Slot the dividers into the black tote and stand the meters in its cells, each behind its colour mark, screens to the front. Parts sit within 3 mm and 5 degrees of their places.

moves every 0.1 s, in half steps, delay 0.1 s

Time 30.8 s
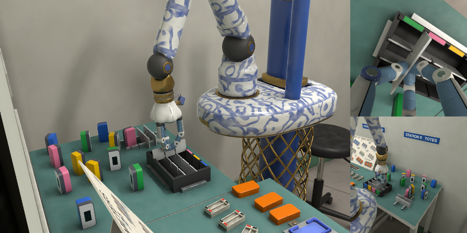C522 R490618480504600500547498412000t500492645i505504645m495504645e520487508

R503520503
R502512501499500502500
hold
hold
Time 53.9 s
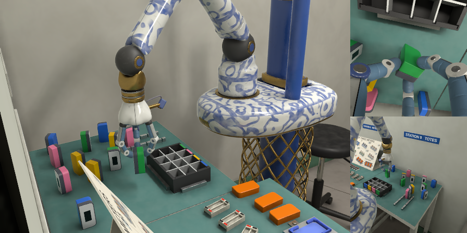C522 R470607456499600499508499400028t500479645i520511646m480511645e515493502

R530498537500592500500
R530498537500592500500
R531500540500592500500
R531500540500592500500
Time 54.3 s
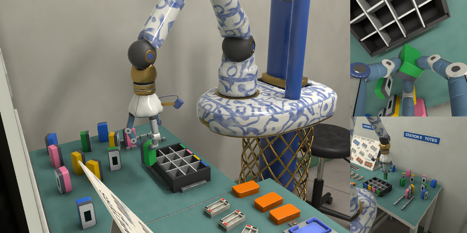C522 R476606464498600499443498418028t500479645i520511646m480511645e523488503

R530498537500592500500e537486502
R529498539500592500500i485493493m515494493e538488500
R532500538500590500500
R532500538500590500500
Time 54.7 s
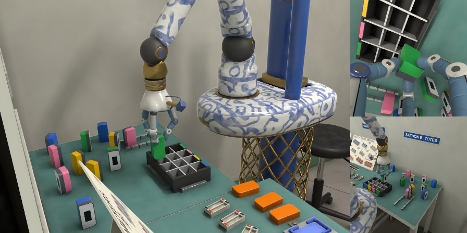C522 R483606473497600500404497473028t500479645i520511646m480511645e531484504

R529498539502592501500
R529500539502592501500
R530500537502590501500
R530500537502588501500
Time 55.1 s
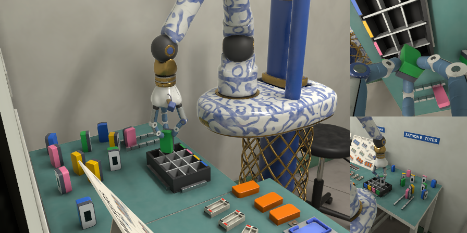C522 R490606481497600501409497540028t500479645i520511646m480511645e538482506

R527500534502580501500
R520498523500560500500
R512498514500538500500
R506500508502518501500i484494493
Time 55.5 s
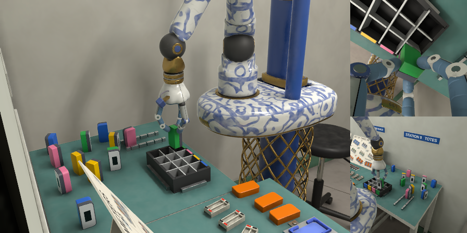C522 R495606488498600503445497584028t500479645i520511646m480511645e543480508

R501500503
hold
hold
R500506500500502500500
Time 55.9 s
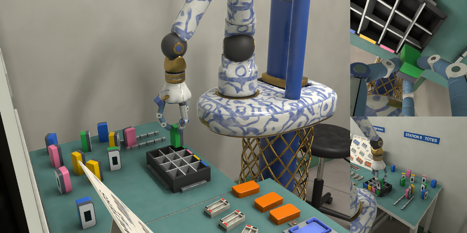C522 R496606489498600503452496588028t500480645i520511646m480511645e544480508

R498514499
R498520499m516495493
R500526500
R502538501
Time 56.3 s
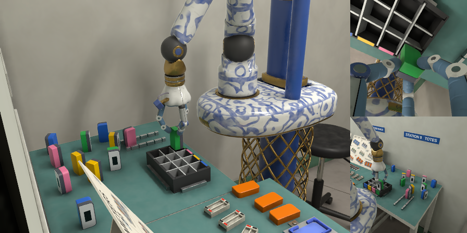C522 R496609489498600504453496588028t500480645i520511646m480511645e543481505

R501544498
R500536500
R500522500t500506498i487495495m512496495
R500512500t500502499i496498498m504498498
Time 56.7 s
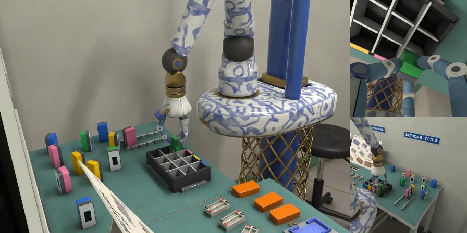C522 R496617489498600504453496588028t500480645i520511646m480511645e538485500

Rt500499500i501500500m499500500
R500502500t500499500i501501500m499501500
Rt500498500i501501500m499501500
Rt500498500i501501500m499501500
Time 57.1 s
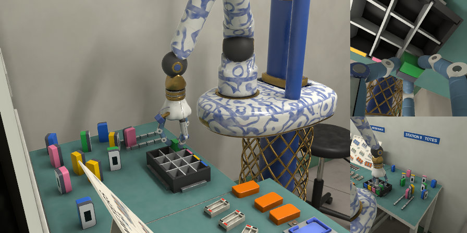C522 R496619489498600503453496588031t500478645i522512646m479512646e537486499

Rt500496500i503502500m497502500
hold
Rt500497500
R500496500t500497500
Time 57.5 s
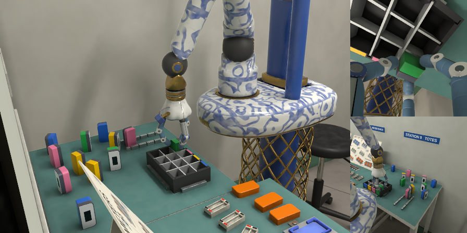C522 R496619489498600503453496588038t500474645i524514646m476514646e537486499

R500480500t500497501i501501500m499501501
R498462499500498500500t500497501m499501501
R483458501500488500500
R462462500500474500500t500497500i502501500m498501500
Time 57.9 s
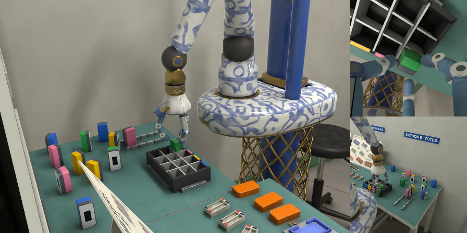C522 R495613489498600503451496587042t500471646i525515646m475515647e539484501

R428478502500452500500t500497500m498501500e469504505
R403492502500432500500e443518494
R386500501500422500500i501501500
R379500503499416502500
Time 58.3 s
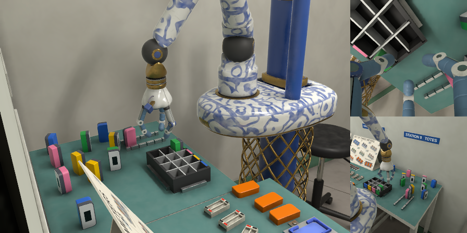C522 R478609489497600503421496561047t500468646i527515646m473516647e533485503

R379500503499414504500
R382500501501416504500
R380500501501416504500
R380500501501414504500
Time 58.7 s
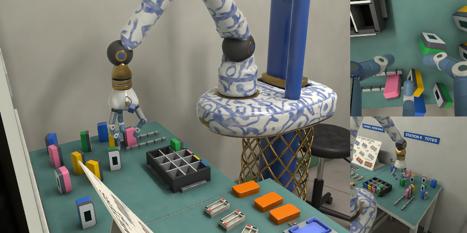C522 R452610489495600501400495503047t500468646i528516646m473516647e516491504

R379500503501414504500
R380500501503416505500
R380500501503416505500
R380500501502416507500
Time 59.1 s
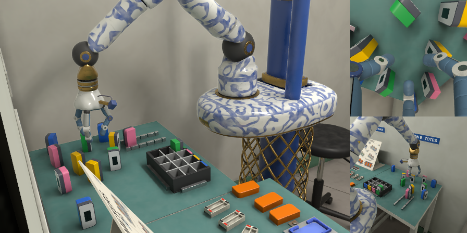C522 R426609490493600499418494443047t500468646i528516646m473516647e498501509

R384504502502418507500
R392508501504424508500
R418518499502442507500
R448524498501462504500
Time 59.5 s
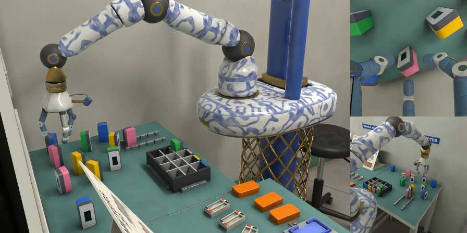C522 R400611491491600497467494406048t500468646i528516646m473516647e480523516

R478516497501482503500
hold
R501500496
R501500498499500502500
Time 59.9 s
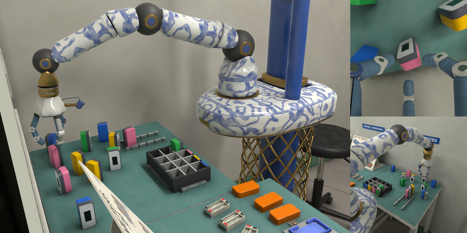C522 R397613490490599497475495403048t500468646i528516646m473516647e478527516

hold
hold
hold
hold
R500514500500506500500
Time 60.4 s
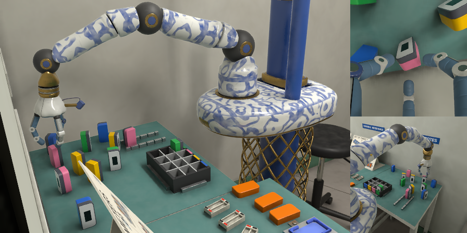C522 R397614490489599497475494403048t500468646i528516646m473516647e478527516

R500528500500510500500t500502500i498499500m502498500
R500530500500508500500t500508500i493496500m507496500
R499522502t500511500i490494500m510494500
R499512502t500511500i490494500m510494500
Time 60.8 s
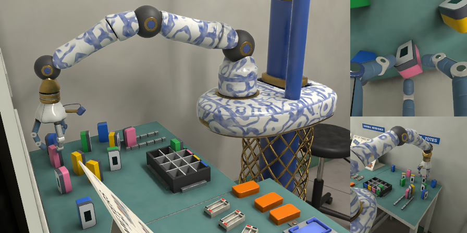C522 R397619490489599498470494405039t500472646i524514646m476514647e477529515

R500506500t500502500i497498499m504498499
Rt500505497i493496496m509495495
Rt500510494i487492492m515491491
Rt500512494i486492492m515490491
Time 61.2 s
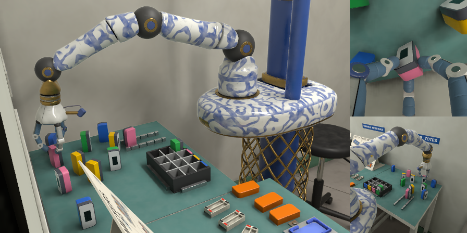C522 R397620490489599497470494405031t500476646i520512646m480512647e477530515

Ri487493493m514491492
R500498500t500511496i487493494m514491493
R500484500
R502464501
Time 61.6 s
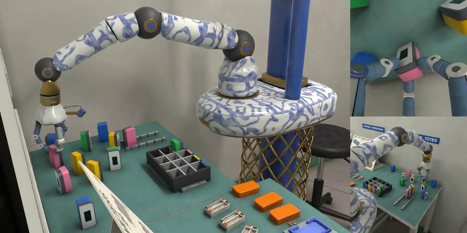C522 R397619490489599498470494405029t500477646i519511645m481511646e477530515

R513438498
R527422494500502500500
R557420487500506500500e550412489
R584430481500508500500
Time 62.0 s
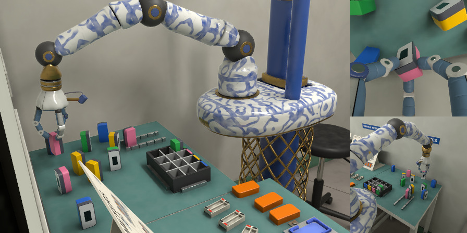C522 R401606489489599498469494405029t500477646i519511645m481511646e481521516

R602454479501508498500i488493495m513490493
R608480479501508498500
R609494477501510498500
R611498475501510498500
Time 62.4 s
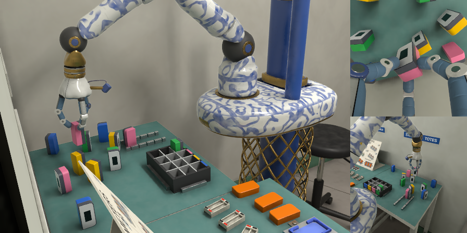C522 R423598485488599498463494407029t500476646i519511645m480511646e496501513

R611500477501510498500
R611500477501510498500
R611500475501510498500
R611498475503508499500
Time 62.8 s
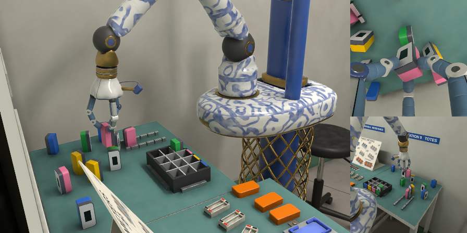C522 R447598479488599498456493411029t500476646i519511645m480511646e511490512

R611498477503508499500
R609502477501510498500
R604514479501510498500
R595526481501508498500
